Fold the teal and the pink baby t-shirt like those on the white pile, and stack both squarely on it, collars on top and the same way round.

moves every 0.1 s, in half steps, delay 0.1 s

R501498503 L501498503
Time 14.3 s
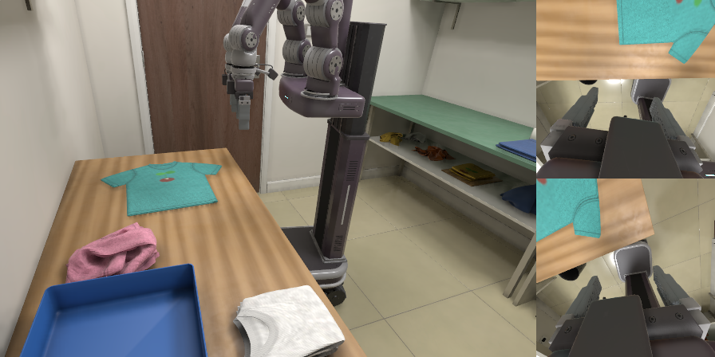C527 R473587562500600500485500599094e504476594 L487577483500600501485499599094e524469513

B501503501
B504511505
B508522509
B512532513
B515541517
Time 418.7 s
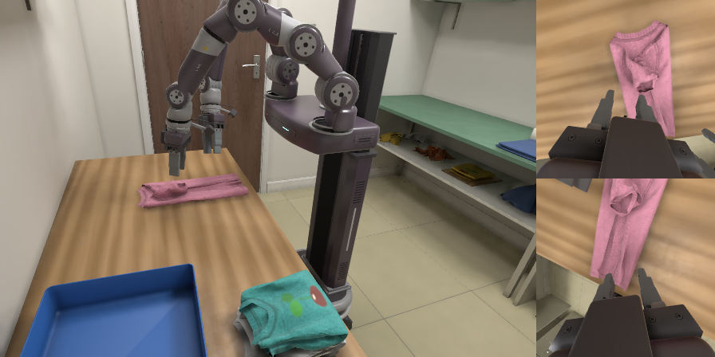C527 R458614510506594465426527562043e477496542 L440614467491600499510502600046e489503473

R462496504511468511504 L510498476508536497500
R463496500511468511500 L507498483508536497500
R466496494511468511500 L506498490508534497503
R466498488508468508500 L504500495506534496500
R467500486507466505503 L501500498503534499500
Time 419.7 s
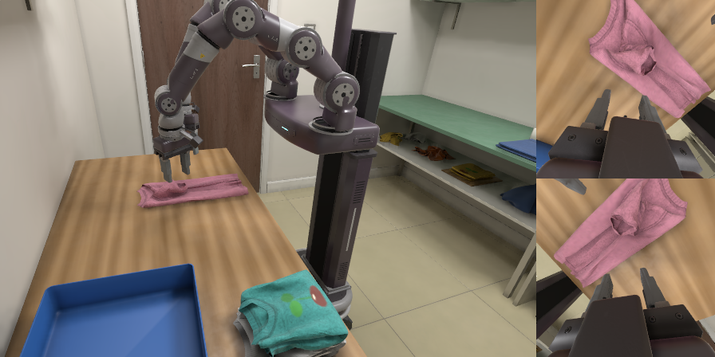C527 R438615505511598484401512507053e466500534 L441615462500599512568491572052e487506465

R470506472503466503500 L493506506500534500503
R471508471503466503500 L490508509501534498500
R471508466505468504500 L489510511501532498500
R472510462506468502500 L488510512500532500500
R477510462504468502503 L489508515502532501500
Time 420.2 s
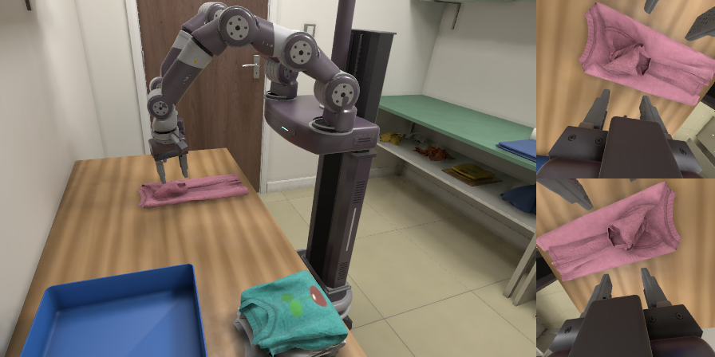C527 R430617498513599491403511478053e462508528 L438617464505599512586490550055e484511466

R488506478501482503500 L495504511502520501500
R499502493501494503500 L498500504
hold
R502498501
hold
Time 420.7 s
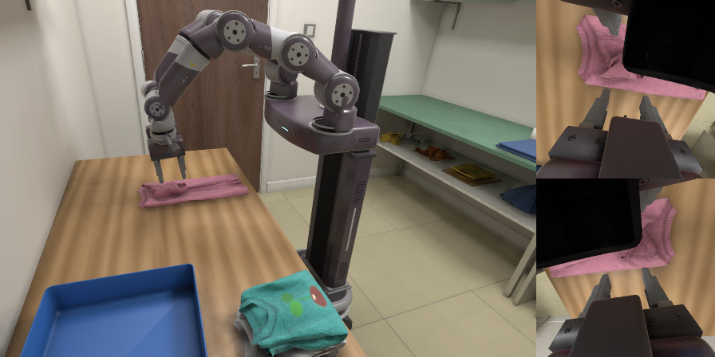C527 R427618492513599496407510464056e461514524 L436618466506599512593490536055e482513467

hold
hold
hold
B501500500
B509500500
B522501499
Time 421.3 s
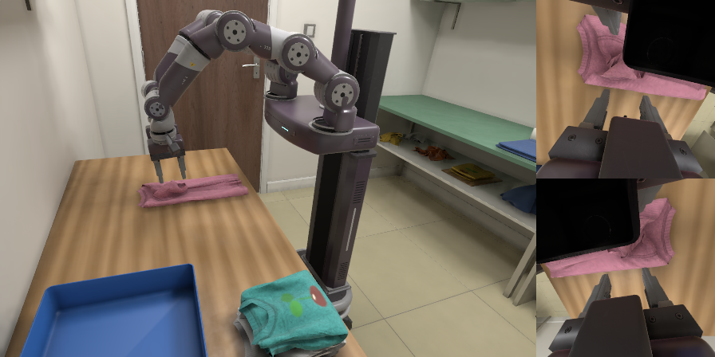C527 R426618492512599496407510464056e461514524 L436618466506599512593490536055e482513467

B534501498
B541501498
B541502499
B534502499
B520501499
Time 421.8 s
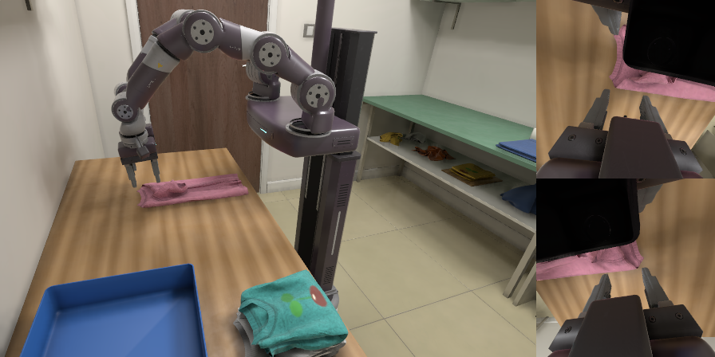C527 R407619485513599496407511465056e444514517 L417619458507599512593489535055e466514460

hold
hold
hold
hold
hold
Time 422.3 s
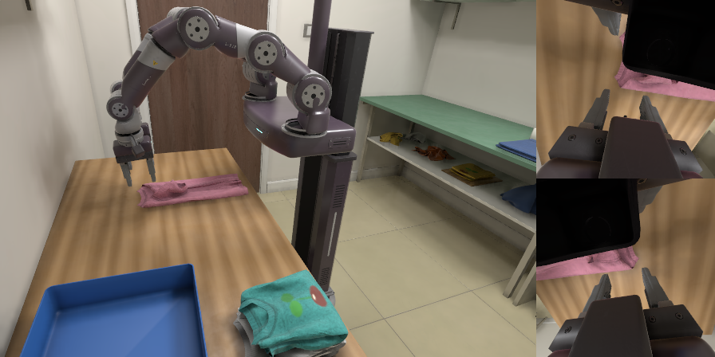C527 R406618484512599496407510465056e440513515 L416618458506599512593490535055e461513459

hold
hold
hold
hold
hold
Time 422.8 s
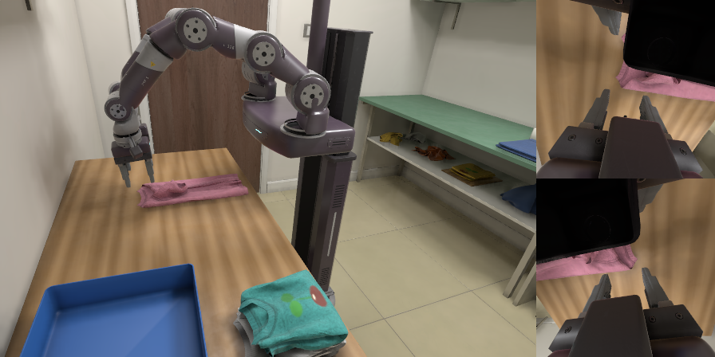C527 R405618484512599496407510465056e440514515 L415618458506599512593490535055e461513459

R500524500501500498500 L498524504501500498500
R500548500 L500548506
R500554500501498498500 L498554506501500498500
R500548500500498496500 L498548506502500496500
R500540500 L500540506
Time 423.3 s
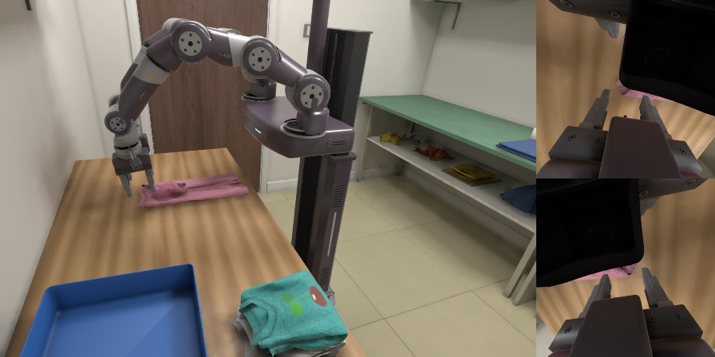C527 R405628484515599497407512464056e437520514 L414628459508599513593488535055e458520459

R500534500501500498500 L500534504501500498500
R502530501 L501530503
R504526502 L504526502
R502520501 L502520501
R502514501500500500491 L502514501500500500493
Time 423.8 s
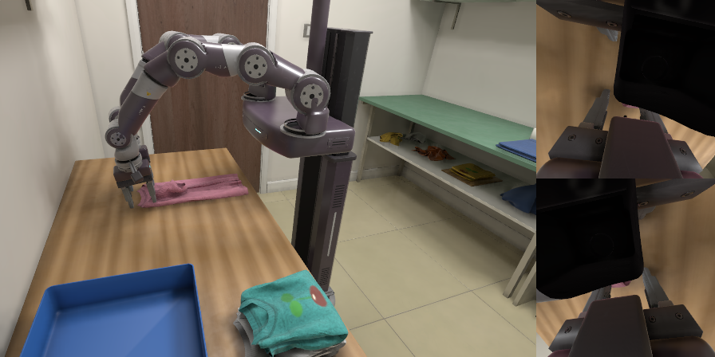C527 R405637484516599497408514464056e435529512 L414637459510599513593486535055e455529459

R504506502 L504508502
R506502502499500502484 L507504503500500500492
R510502502 L512504503
R512502503500500500490 L516504504500500500490
R515502506501500498490 L519504506
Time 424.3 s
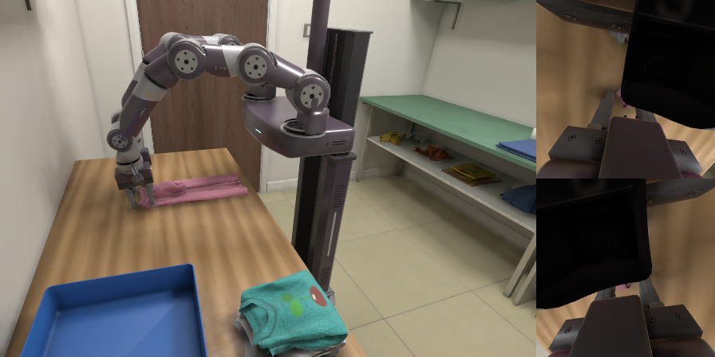C527 R406639484516599497408513464031e435530512 L415639459509599513593487535031e455530459

R515500506501500498493 L518502508501500498492
R515500506 L517502507
R511500505498500499490 L513502505501500498494
R507500503 L511502505
R507500503500500500497 L509502504501500498494
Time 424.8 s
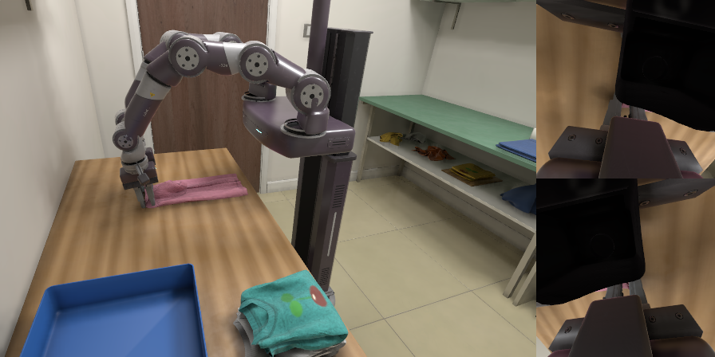C527 R408639485516599496408514464016e436529512 L418639461509599513593487535018e456528459

R507500503 L510502502
R507500503500500500493 L510502502500500500494
R509500504500500500493 L510502502500500500494
R508502501 L507502503
R506500500
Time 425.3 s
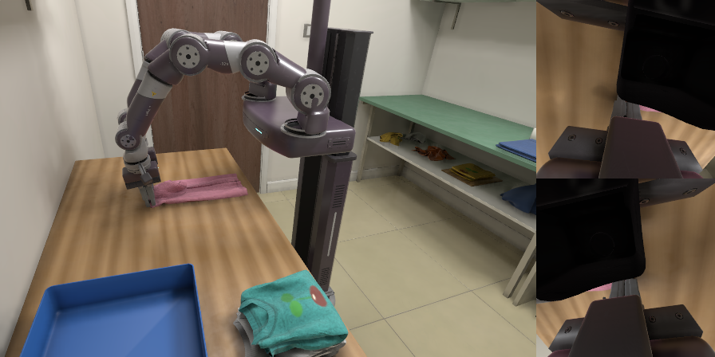C527 R410639486516599497408514464005e436528512 L419639461510599513593486535005e456528459

R504500502 L506502502
hold
hold
hold
R506486502 L508488501
R509472504 L512474503
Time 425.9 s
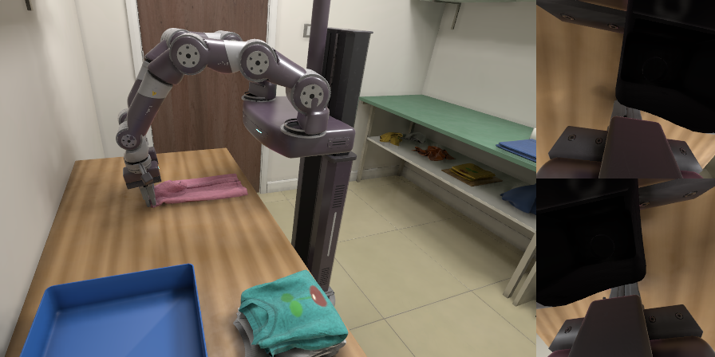C527 R410639486516599497408514464005e436527512 L420639461510599513593486535005e456527460

R511466505499500502500 L513466505499500502500
R515464506 L515464506
R517464507499500502500 L515464506499500502500
R517464505 L517464507
R519462506499500502500 L519462506499500502500
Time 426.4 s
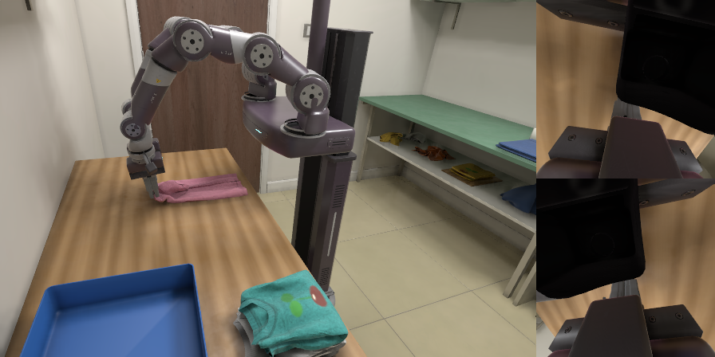C527 R413631487515599496407512464005e439518514 L423631463508599513593488535005e460518461

R520462508498500504500 L521462507498500504500
R524462510498500504500 L525462508498500504500
R526462511498500504500 L528462512498500504500
R528462512498500504500 L528462512498500504500
R530466512498500504500 L530466510498500504500
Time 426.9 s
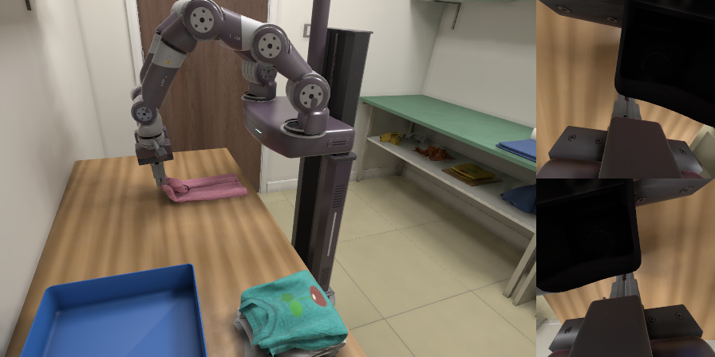C527 R419620489511599495407509464005e445507516 L429621465505599511593492536005e466507463

R530470512498500504500 L530470510498500504500
R530472510498500504500 L530472510498500504500
R532474511498500504500 L532472511498500504500
R533476514498500506500 L534476512498500506500
R533476514498500506500 L536478513498500506500
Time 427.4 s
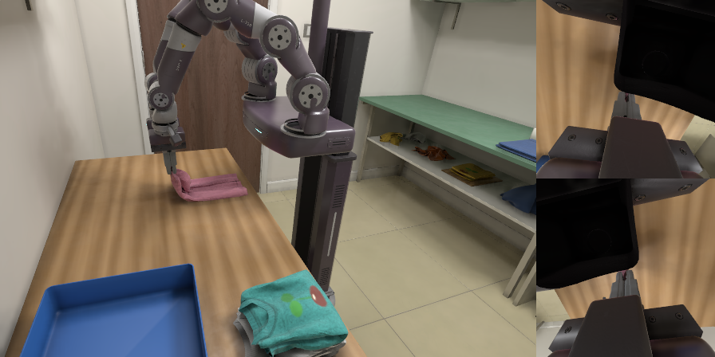C527 R427613492507600493407504464005e453497520 L436612468500600510593496536005e474497465

R533480514500500504500 L534480512498500504500
R522488509501500503500 L521488507499500502500
hold
hold
R500500500
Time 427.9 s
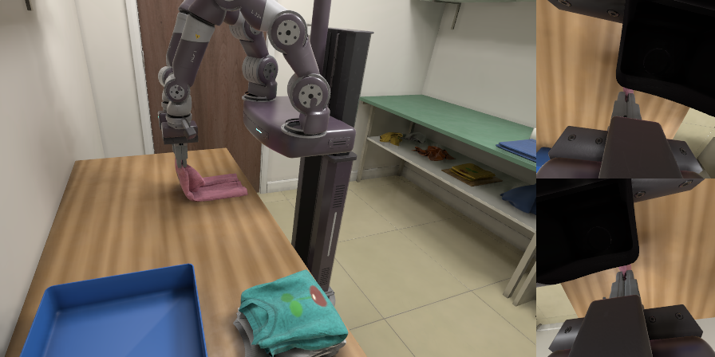C527 R433608495503600492407500464005e458492522 L443609470497600508593500536005e479491467

B499500500
B490500500
B475500500
B462500499
L513492505 B456500499
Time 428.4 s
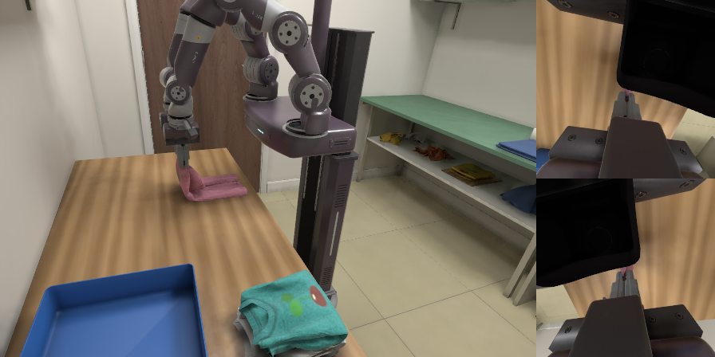C527 R436609496504600492407501464005e463491524 L446609471498600508593499536005e484491469

B458500499
B470500500
B487500500
hold
hold
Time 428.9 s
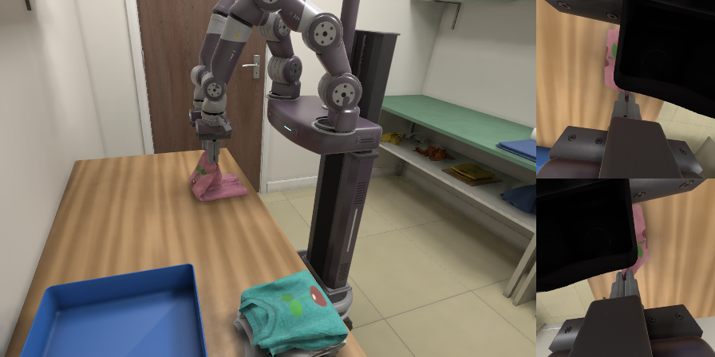C527 R456608504503600492407499464005e479492531 L465608479496600508593501536005e500491475

hold
L507496503
hold
hold
hold
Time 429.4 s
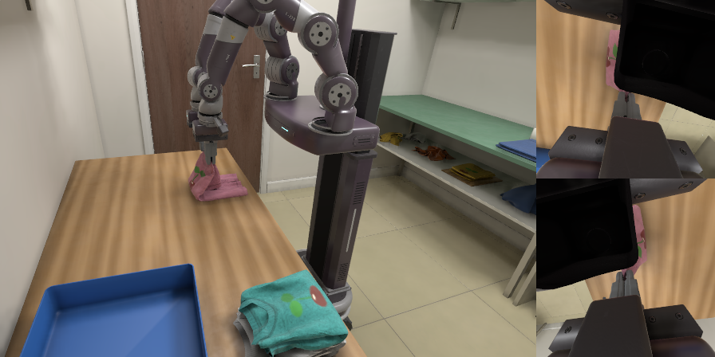C527 R454608503503600492407500464005e479491530 L464609478497600508593500536005e500491475

hold
hold
hold
hold
hold
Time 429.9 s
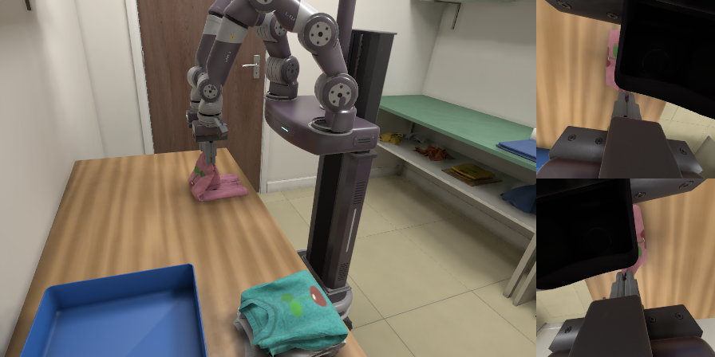C527 R454609503503600492407500464005e479492530 L463609478497600508593500536005e500491475

hold
hold
hold
R521510507497500507500 L520510508497500507500
R538520514495500513500 L538520514495500513500
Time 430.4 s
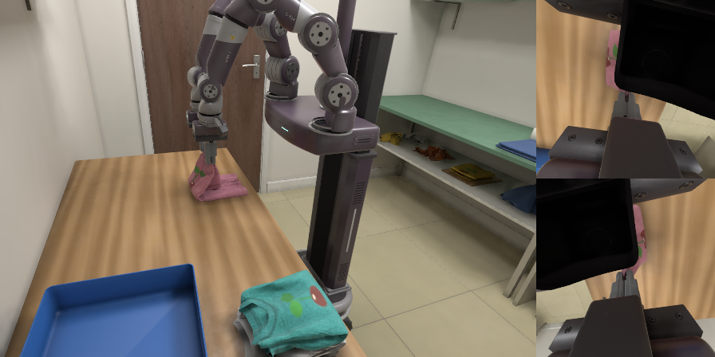C527 R454609503502600492407499464005e479492530 L463609478496600508593501536005e500491475

R545526517496500516500 L545524517494500515500
R544528514494500515500 L543526516494500515500
R537528511492498514500 L538528512496500516500
R532528511490498513500 L533530509499502517500
R530528510488500512500 L530528510500502515500
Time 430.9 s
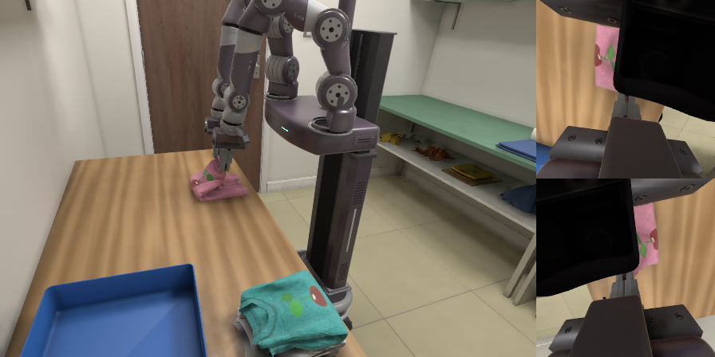C527 R464617507489598486408485464005e486494530 L474617482482598503592516536005e505493479

R530528512491500511500 L533528509501500513500
R524528514494498510500 L526528504499500513500
R520526510492498510500e522522520 L524528506499502513500e540532502
R520526508492500508500 L523526507500502511500e511520505
R526528506491500505500 L522526509503502508500e489514506
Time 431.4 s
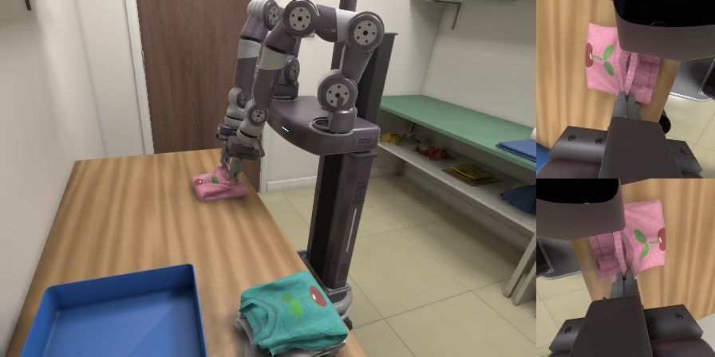C527 R470624509478595477411472465005e498504541 L480625484469595502590529534005e523505480

R521526507494498504500 L520524508501500507500e479514509
R517522507496498505500 L517522507501500509500e478514510
R513516505495500507500e497514486 L512516503501502509500e482514508
R509512504495500507500e494512484 L510512502500502506500
Re497506492
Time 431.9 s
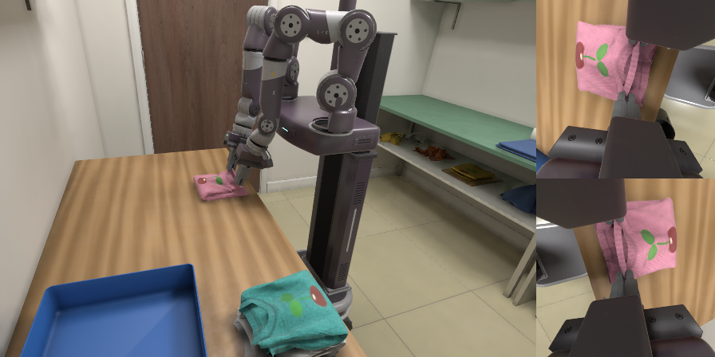C527 R475630511474592472413465467005e498509538 L484630486462592503587535534005e519509482

hold
hold
L502500501
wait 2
R500500500 L502500501
hold
L500500500
L500500500
hold
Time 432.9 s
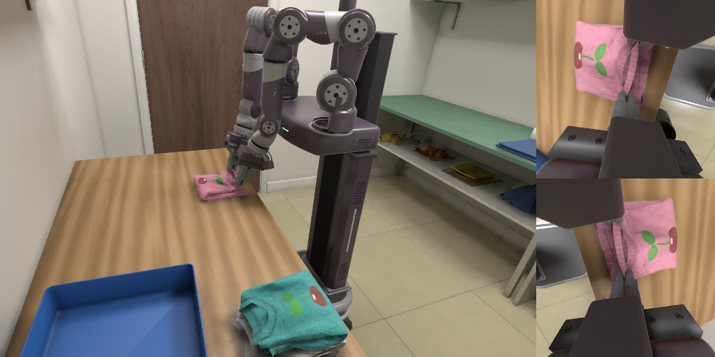C527 R475631511473592471413464467005e498510537 L485631486461592503587536533005e518510482

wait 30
R501506503 L503504499
R501510503 L504508495e486508498
R501508503e490506492 L504508495e484508498
R503506503500500500504e489504489 L505508498502500501504e486506498
L506504500500500500500
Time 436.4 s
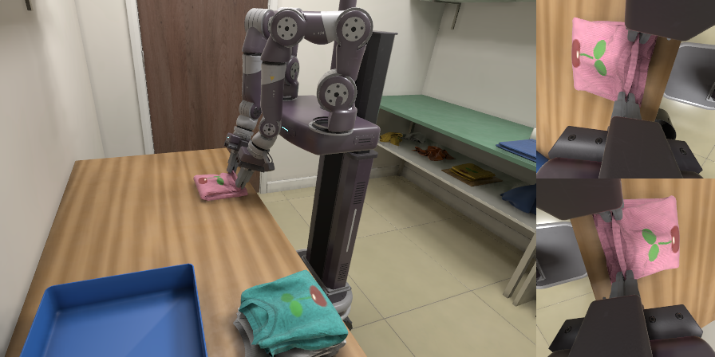C527 R475633511473592471413464467005e497511535 L485633485461592503587536533005e516511482

R506500502501500498507 L504500500499500497508
L506498502
R506498502501500498508 L506498502501498498508
R506498502503500499500 L506498502
R507500503503500499507 L506500502499500497507
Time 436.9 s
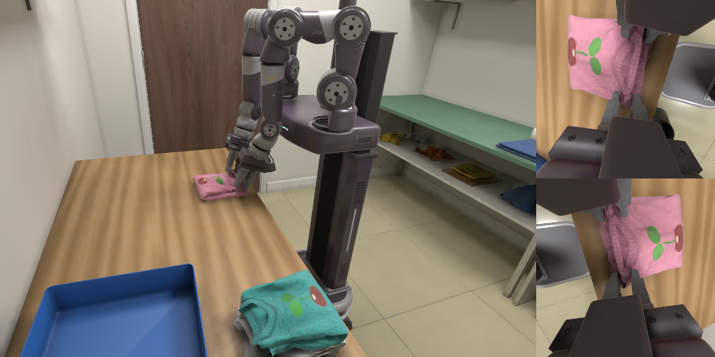C527 R476633512474592472412465467023e496511535 L487633485462593503588534534023e515511483

R507500503 L506500502
R507498503502500496503 L507498503499500497503
R509498504504500495500 L511498505500500496500
R511496505504502495504 L511496505501500492504
R516494504505502493500 L514494504501498492500
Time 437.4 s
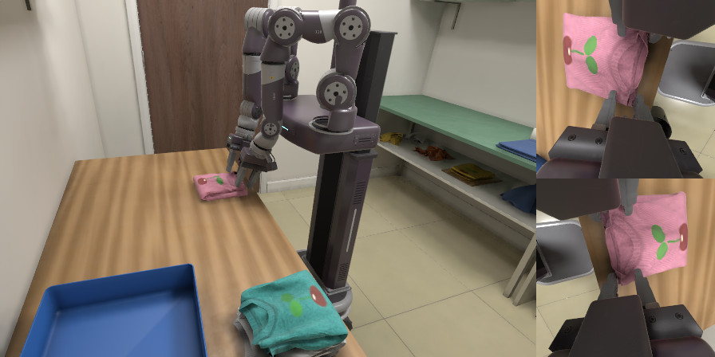C527 R478633512476594474412468466033e497510534 L488633486465594503588532534033e515510484

R517494505507500494503 L517494505499498491503
R518494508507500494500 L518494508499500491500
R518492508504500495500 L517492507500500494500
L513494505500500496500
R504498502501500498500
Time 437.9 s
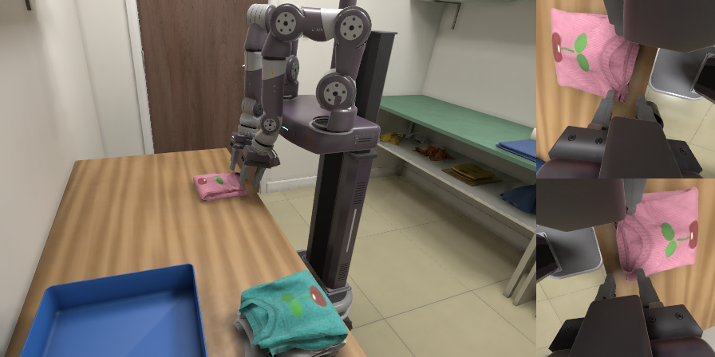C527 R482631514481596479410475465040e499507534 L493632487472596503590525535040e516507485

Re501500503 L500500500e490500502
hold
hold
R500480500501500498500 L501482498
R499462502503502499503 L502464496500498500503
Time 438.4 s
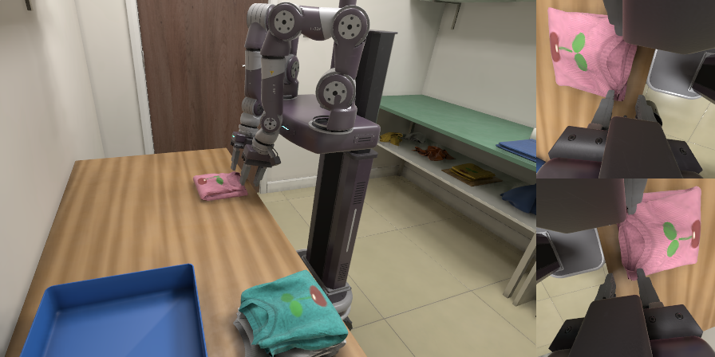C527 R483631514482596480410476465040e499507534 L493632488473596502591524535040e515507485

R501458503503502499500 L502458496
R500462500503502497504 L503462493
R498468499 L502468490
R496476498503500497500 L499474487500496500503
R494484498503500497500 L499480482504486500500
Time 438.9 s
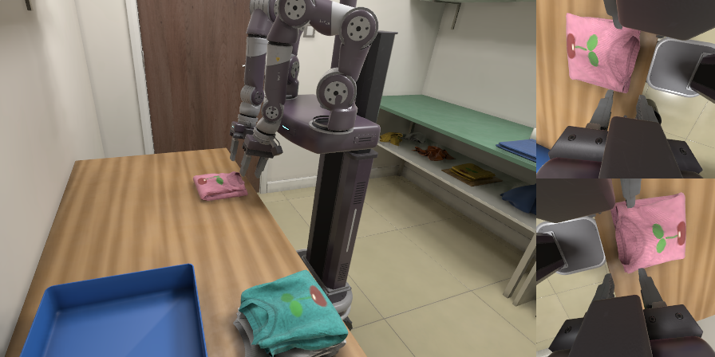C527 R482621514483597482409478466045e501498538 L494622486473596502590524536043e521498483

R493490495504500495503 L499484476509476499500
R491492490504500495500 L499486465512472498500
R488494486504500495500 L496486457512472498500
R487494484504500495500 L493486449509472499500
R484494480504500495504 L493488445509470499503
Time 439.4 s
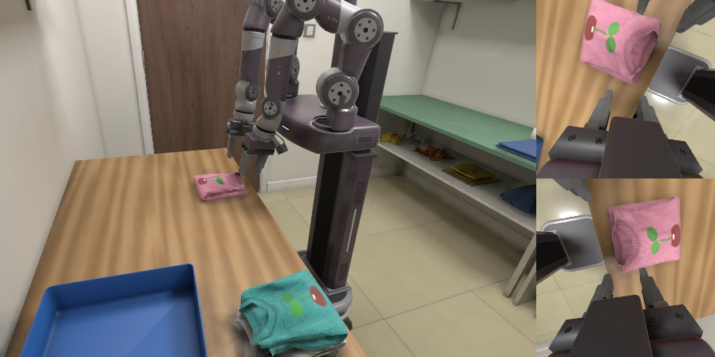C527 R480618512488598486408483465048e498495535 L493617478473596505581520555046e523494476

R485496479504500495500 L492490440509470499500
R485496479504500495500 L491490438509470499500
R483494478503500497500 L489492439509472499500
R483494478505500498503 L488492441509472499500
R483496478504500495500 L488494445510470498500
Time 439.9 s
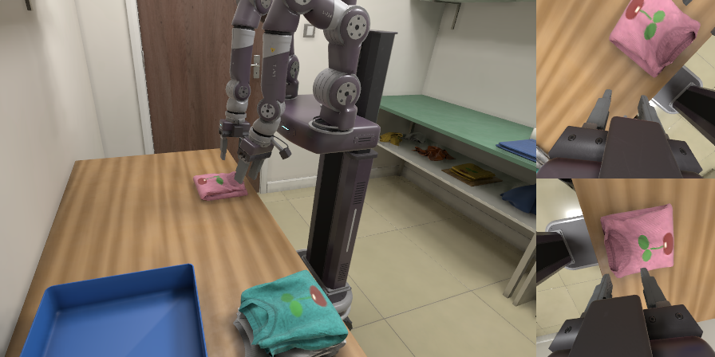C527 R476617506492599490407489464052e490493526 L491615462472596507563513577049e517491462

R487498479504500495500 L486496451510470498500
R490498483503500497500 L485498457510468496500
R490502487503500499500 L486498460511466494503
R488502488504500500500 L488498462512464492500
R488502486504500500503 L485498463514464493500
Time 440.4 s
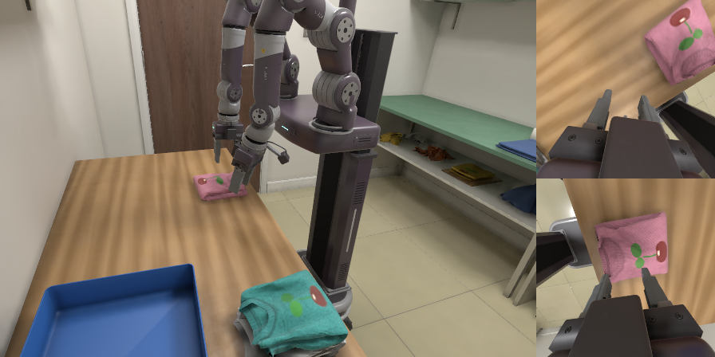C527 R472617501496600494407494464055e484492518 L487614449473596509537502593052e511490449

R490504487 L482498464514464493500
R491506485503500499500 L482498464514464493500
R492510488 L482496464514464493500
R492510488503500499503 L482496466514464493500
R492512488503500497500 L479498467512464492500
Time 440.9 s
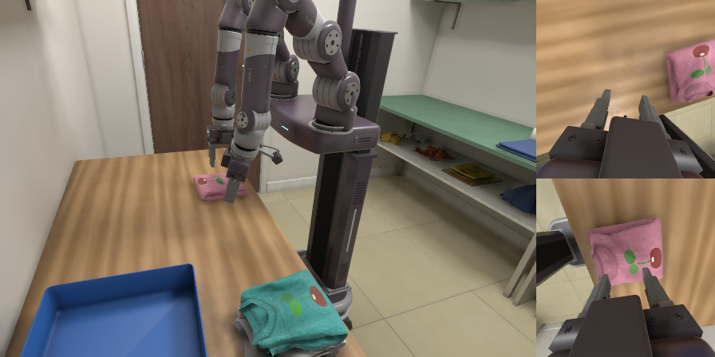C527 R469619497497600497407497464058e483495515 L483614438476596514504487599052e508491440

R492512488 L478498469512464492503
R492514488501500498500 L478498469514462493500
R493514491503500499500 L480496474514466493500
R497508497 L489496485509478495500
hold
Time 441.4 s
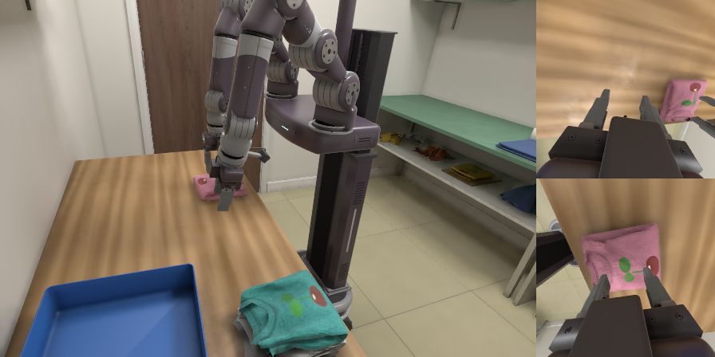C527 R467624493500600500407500464061e481500512 L477614429478596519470475592055e508494436

L501498503
hold
hold
hold
L500496504
hold
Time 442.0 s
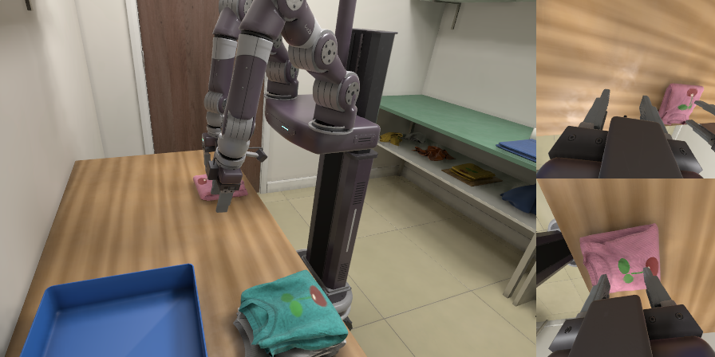C527 R467624493499600500407500464061e481500511 L476614428478596519467474591055e508494435

L500496504
hold
hold
R501514503
R501530503
R501534503
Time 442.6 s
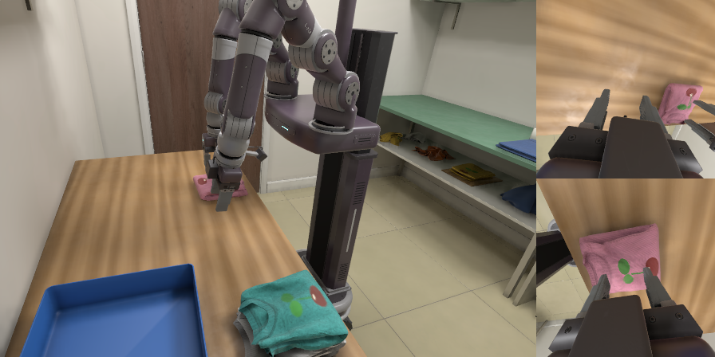C527 R467625493500600500407500464061e480501511 L476614429478596519467474591055e508494436

R501530503
R501524503
R502520501 L501498503
R502518501
R501516503
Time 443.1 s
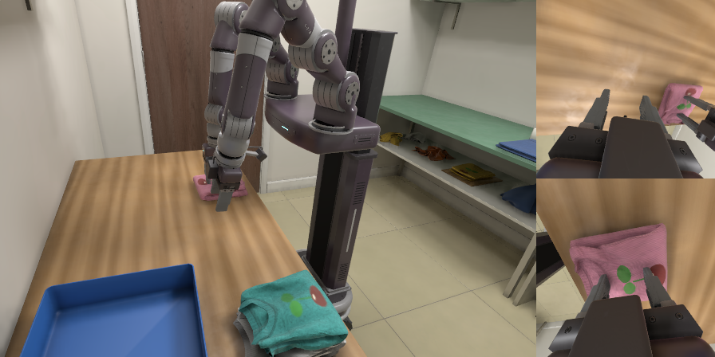C527 R467633493500600500407500464061e478508507 L476614429478596519467474591055e508494436

R499514502
R499510502
hold
hold
hold
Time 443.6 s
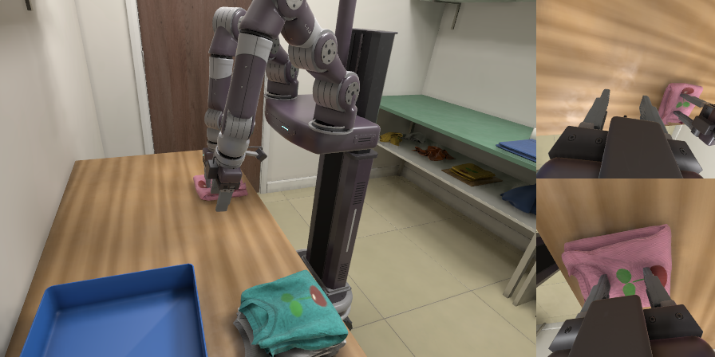C527 R467636493499600500407500464061e477511506 L476614429478596519467474591055e508494436

R499502502500504500500
R497504501500510500500
R496502500498520499500
R496500500498528499500
R496500500500532500500
R494500500500534500500
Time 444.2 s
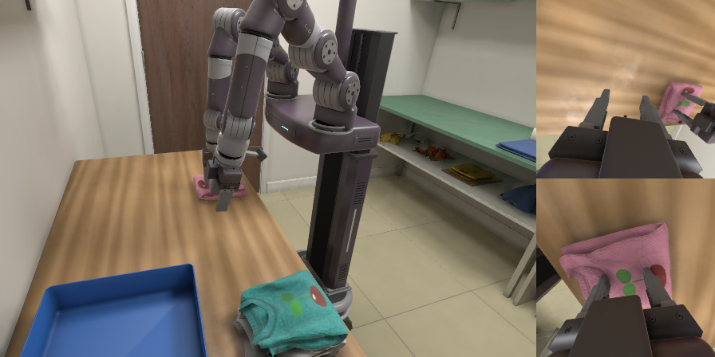C527 R466637493500600500403500477061e476512507 L476614429478596519467474591055e508494436

R494500500500534500500
R494500500500532500500
R494500500500532500500
R492500499499532502500
R493500497499532502500
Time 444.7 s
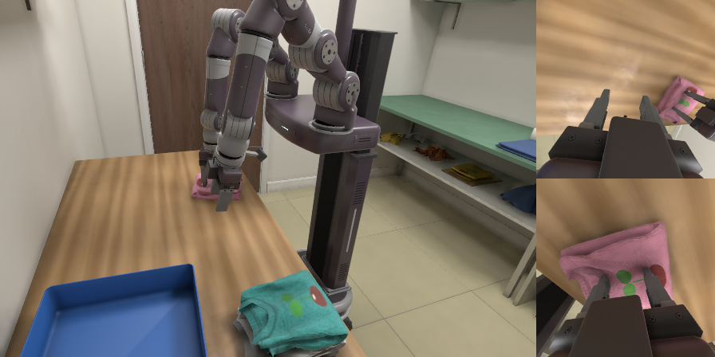C527 R464637492500600500400500508061e475512507 L476614429478596519467474591055e508494436

R493500497500532500500
R492498499500534500500
R492500499500532500500
R496500500500518500500
hold
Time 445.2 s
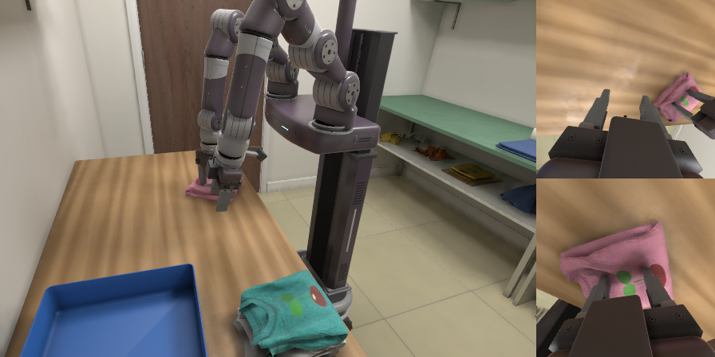C527 R462637491500600500408500538061e474513507 L476614429478596519467474591055e508494436

hold
hold
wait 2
R499504502498502499500
R499508502498506499500
R497506501499516502500
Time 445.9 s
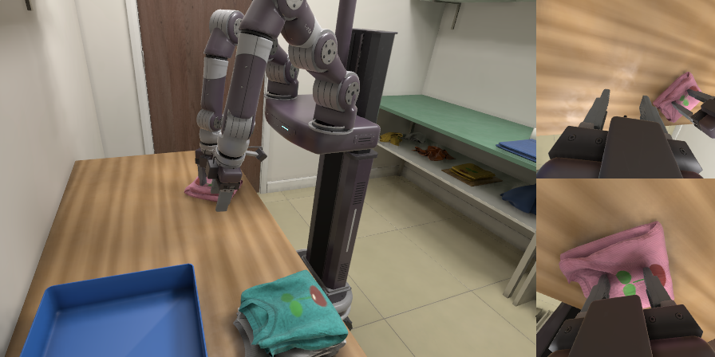C527 R461637491500600500409500541061e474513507 L476614429478596519467474591055e508494436

R497504501499526502500
R497504501500532500500
R496504500500534500500
R496504500500532500500
R497504503500532500500
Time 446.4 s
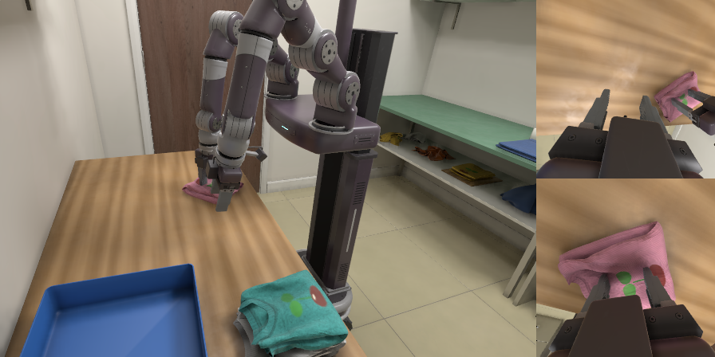C527 R460638491500600500420500561061e474514507 L476614429478596519467474591055e508494436

R497504503500534500500
R496502500500534500500
R496504500500532500500
R496504500500532500500
R494502500498532499500
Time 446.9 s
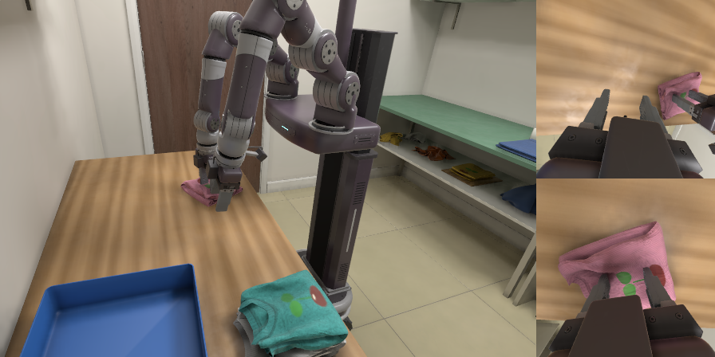C527 R459638490500600500442500581061e473514507 L476614429478596519467474591055e508494436

R494504500498532499500
R496504500500534500500
R496502500499534502500
R496502500499532502500
R496504500500532500500
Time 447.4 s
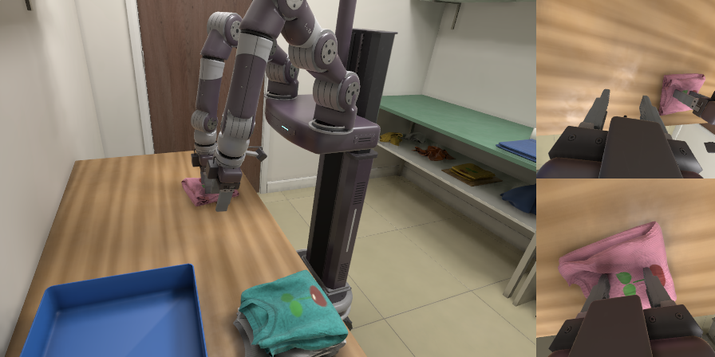C527 R457638490500600500469500595061e472515508 L476614429478596519467474591055e508494436

R496504500500532500500
R496502498500532500500
R496502498500534500500
R496502500497534501500
R496504500497532501500
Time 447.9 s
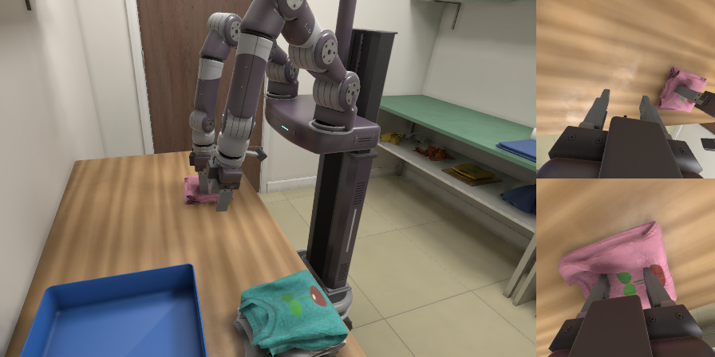C527 R456638489500600501498499600061e472515508 L476614429478596519467474591055e508494436

R496504500500532500500
R497502501500534500500
R497502501500534500500
R496502498499534502500
R496502498499534502500
